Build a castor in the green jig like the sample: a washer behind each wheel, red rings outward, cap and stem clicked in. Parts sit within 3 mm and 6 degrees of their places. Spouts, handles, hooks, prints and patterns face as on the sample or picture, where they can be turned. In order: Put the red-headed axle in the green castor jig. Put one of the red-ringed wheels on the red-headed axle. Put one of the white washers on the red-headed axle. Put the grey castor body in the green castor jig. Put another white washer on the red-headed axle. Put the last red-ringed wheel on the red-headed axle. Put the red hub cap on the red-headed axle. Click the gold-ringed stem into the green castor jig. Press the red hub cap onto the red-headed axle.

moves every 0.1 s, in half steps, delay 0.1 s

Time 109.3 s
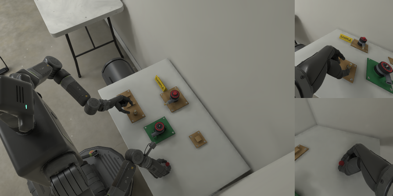C561 R521820325548581535559500419010t516526625i516558626m506544572r491540564l479539558e447780260 L470807403572564474466500406022t515479624i515428626m506456574r490460566l479461560e369756439

R496454536500482500500t501505499i500496499m500500497
R491450560500474500500m500500497r499500497l500501498
R487452580500472500500r499501498l499501499
R486452592500470500500
R486454596500468500500e534504541
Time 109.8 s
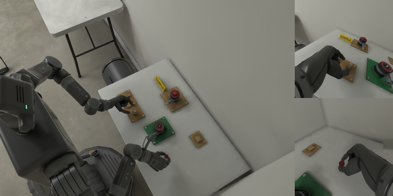C561 R519809336542581541570500429011t516526625i516559626m506544568r490540560l479540554e451780263 L470807403572564474466500406022t515479624i515428626m506456574r490460566l479461560e369756439

R487458594500466500500e538500540
R486464596500464500500e535500544
R486474598502464501500e530500546
R487486594502466501500e526498545
R487494580502472501500e522496540
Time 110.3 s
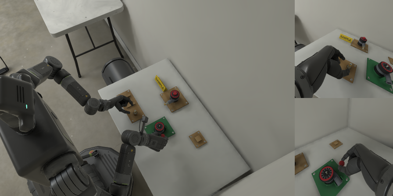C561 R515800361528581551588500452011t516526625i516559626m506544568r490541560l478540554e459781274 L470807403572564474466500406022t515479624i515428626m506456574r490460566l479461560e369756439

R492498556500480500500
R495500532500488500500
hold
hold
hold
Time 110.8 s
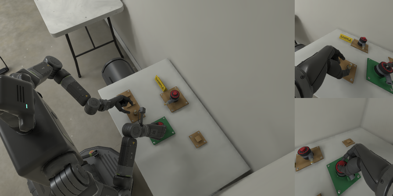C561 R513800374520581555594500466011t516526625i516559626m506544568r490541560l478540554e463780281 L470807403572564474466500406022t515479624i515428626m506456574r490460566l479461560e369756439

hold
hold
hold
R501498498
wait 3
R498502499
R496506499
R494512500
R496514499
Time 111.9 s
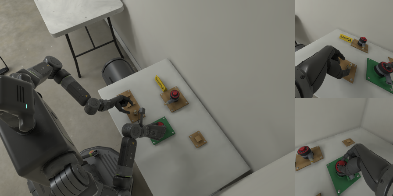C561 R513800374520581555594500466011t516526625i516559626m506544568r490541560l478540554e462780280 L470807403572564474466500406022t515479624i515428626m506456574r490460566l479461560e369756439

R498510499
hold
hold
hold
R500500500t501503499i500497499 L510512495t500495500i500506500
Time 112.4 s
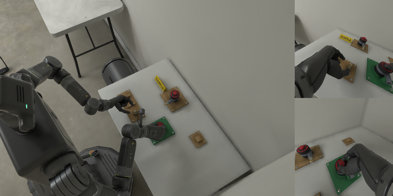C561 R512802374520581555594500466011t516526625i516559626m506544568r490541560l478540554e462780280 L470807403572564474466500406022t515479624i515428626m506456574r490460566l479461560e369756439

Rt500499500i500499500 L521522492e512522481
Ri500501500 L526526489t500495500i500506500e512528474
R501498498t500498500i500502500 L524520490t500496500i500506500e509524476
R501496498t500498500i500503500 L517516492t500497500i500506500e509518482
R501494498t500497500i500503500 L512510495t500497500i501507500e510510488
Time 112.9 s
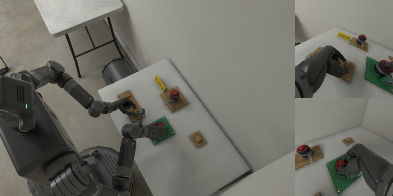C561 R512802374520581555594500466013t516524625i516560626m506544568r490541560l478540554e461780280 L475812402572564474466500406012t515473624i515435626m506456574r490460566l479461560e371761435

R500484500t500493500i499512500m500500502r500500502l500500502 L507506498t500496500i501507500e507506496
R495476503t499489500i499516499m500499503r500499504l501499503 L504500499t500496500i501506500
R474478509t499488500i499517499m500499504r500499505 Lt500496500i501507500
R456484516t500493500m500499503r500499503l501499503 Lt500496500i501507499
R451492517t500499500m500501503r500500502l500500502 Lt500496500i500501499
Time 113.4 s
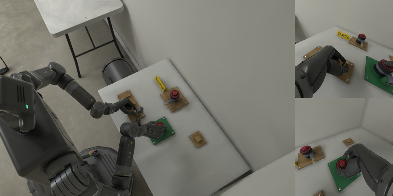C561 R509798375520581555594500466034t515512625i515578625m506543571r490540564l479539557e461781281 L477813401572564474466500406003t515468624i516444627m506456574r490460566l479461560e372762434

R465496513t500502500i500501500m500501503l500500502 Lt500498499i501506498
R481498507r500500501 Lt501492497i502511496m500500499r500500498l500500499
Rr500500501e502498501 Lt501487496i503518494m500500497r500500497l500500497
Lt501485495i502519493l501500497
Lt501485495m500500497r500500497
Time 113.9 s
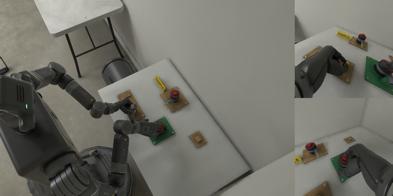C561 R503798377520581555594500466034t515513625i515580625m506544574r490540566l479539559e458782284 L476813401572564474466500406000t515467624i518446626m506456572r490460564l479461558e372762434

Lm500500497r500500497l501499498
R499504498 Lt502485495m500500497l500500498
R497514495 Lm500500497r500500497l500500498
R496526493 Lm500500497l500500498
R496530493 Lm500500497r500500497l500499498
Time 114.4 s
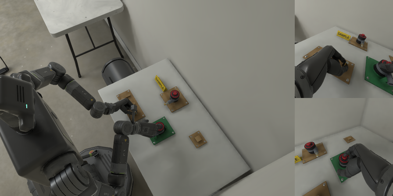C561 R503800377520581555594500466034t515513625i515580625m506544574r490540566l479539559e458782283 L476813401572564474466500406000t515466624i516446626m506456568r490460560l479460555e372762434

R496536491
R495544490 Lt503486496m500500497r500499498l500499498
R495546490
R496546493i497500501
R499538496 L502492499m500499499r499499499l500499499
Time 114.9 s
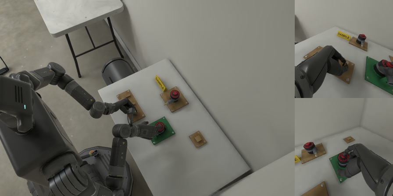C561 R502802375524579557594496466035t515513625i520582625m506544574r490540566l479539559e456782280 L476813401572564474466500406000t515466624i516446626m506456563r491459557l478459552e373762433

R502526501i494498501e507500504 L502474499
R503510505i493496501e509498511 L504458493506504500500
R504492509i492495500e511498518 L507454483517512499500t503486495r500498499
R510482507497498510500i493495500 L514466473528524498500
R522478502495492509500i494497499 L517482463540534497500
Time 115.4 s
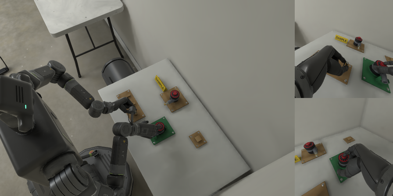C561 R503800376522580555594498466034t515513625i515580626m506544574r490540566l479539559e457782282 L477806399571566475461507408001t515467624i516446626m506455563r490457556l478458551e373760435

R546480493492484506500i498499499 L517494455547540495500
R574490482488476505500i501501499 L517502451550542494500e531494501
R583502479486476504500 L517504451552542494500e535490502
R565514484491482504500i502502500 L518504451551542496500
R534518491495490503500 L516502453549542496500
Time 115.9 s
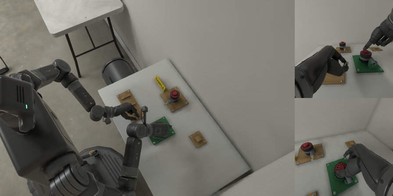C561 R517799374510586550598500481034t515513625i514580625m506544574r490540566l479539559e468778279 L481805388566573480435542437001t515467624i516447626m506455563r490457556l478458551e380759436

R512516495 L514502452549542496500
R499516496498498499500 L514502452550542494500e541484502
R497518497t498503500 L516504453550542494500e545482503
R499522498t496504499 L516504453551542496500e548480501
R499524498t494504499 L516506453551542496500e548478499
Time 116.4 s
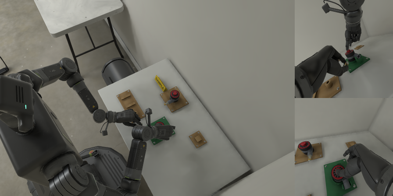C561 R519801373507586550599500485036t520511625i515580625m506544574r490540566l479539559e471776277 L484807376564576490423562488001t515467624i516447626m506455563r490457556l478458551e389756436

R499524496t492505499 L516504453549542496500e553474497
Rt490506500 L517506451549542496500
Rt488506500 L519506449549542496500
Rt487507500 L521508448549542496500
R500522500t486507500 L522510454551542496500e572460482
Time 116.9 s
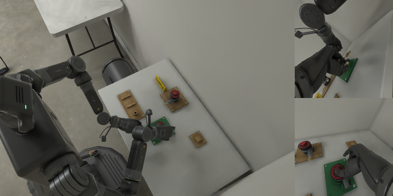C561 R519801372506586551599501485036t521511624i515580625m506544574r490540566l479539559e471776276 L488808364565576501431559542001t515467624i516447626m506455563r490457556l478458551e402750434

Rt485507500 L521512464551542498500e572450482
Rt485507499 L518512480545538496500e558452486
Rt484508499 L514512494536532498500e538466490
Rt484508498 L510510501525522499500e520482495
Rt483508498 L505504504513510500500
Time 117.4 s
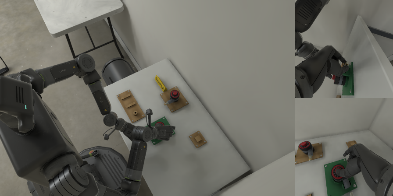C561 R519801373506585552599502485035t519512625i515580625m506544574r490540566l479539559e471776277 L493811358569572508452537580001t515467624i516447626m506455563r490457556l478458551e417740430

Rt483509498
hold
Rt484508498
Rt484508498
Rt484508498
Rt484508498 L504502501
Rt484508498 L506502502
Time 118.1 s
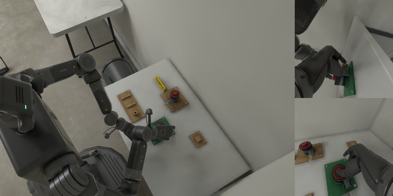C561 R519800373506585552599502485034t516513624i515580625m506544574r490540566l479539559e471776277 L493811358569572508455534582001t515467624i516447626m506455563r490457556l478458551e418739430

hold
Rt484508498
hold
hold
R501528498 L503500503500492500500e494510498
R502528501 L503498505501484498500e489520495
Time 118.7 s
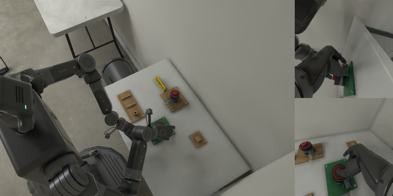C561 R519800373506585552599502485034t515513624i515580625m506544574r490540566l479539559e471776277 L493812358569572509454534582001t515467624i516447626m506455563r490457556l478458551e418739430

R502528501t484509498 L505500506502486499500
L507500504
R501530498t486509498 L511500505500498500500
L512500508
Rt487508498 L512500508
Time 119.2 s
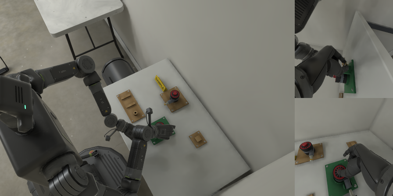C561 R519800374506585552599502485034t513513624i515580625m506544574r490540566l479539559e471776278 L494811359569571515448534579001t515467624i516447626m506455563r490457556l478458551e417741429

Rt488508498 L512500508
L513500506
Rt489508498 L513500506
L509500505
Rt489508499
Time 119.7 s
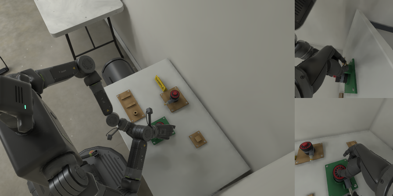C561 R519800374506585552599502485034t514513624i515580625m506544574r490540566l479539559e471776278 L496811360569571514448534578001t515467624i516447626m506455563r490457556l478458551e417741429

Rt490508499
hold
hold
Rt490508499 L508500507
L512500510
L514500515
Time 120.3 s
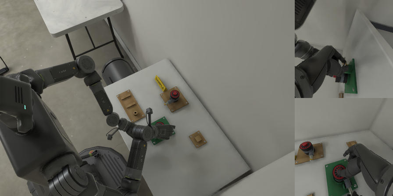C561 R519800373506585552599502485034t515513624i515580625m506544574r490540566l479539559e471776278 L497811361569571514448534578001t516467624i516447626m506455563r490457556l478458551e417741429

Rt490508499 L518502518
R502530499 L524502524
R504528501 L528502527
R504528501 L532500532
R503528503 L539500538
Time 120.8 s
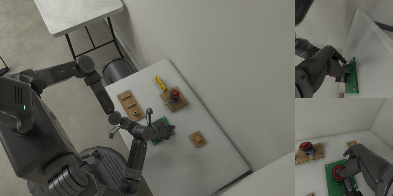C561 R519800373506585552599502485034t516513625i515580625m506544574r490540566l479539559e472776278 L499811362569571513449534579001t517466624i517447626m506455563r490457556l478458551e417741429

R505528504 L541500545
L541502545
L542504548
L539504545
L527504535
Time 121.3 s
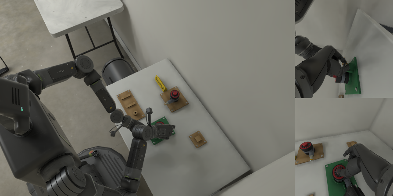C561 R519800374506585552599502485034t516514625i515580625m506544574r490540566l479539559e472775279 L501811363568572511451535580001t518467624i517448626m506455563r490457556l478458551e417741430

R505530497 L514506523e504496501
R501530496 L505506510
R499530496 L498504499
L496504499
hold
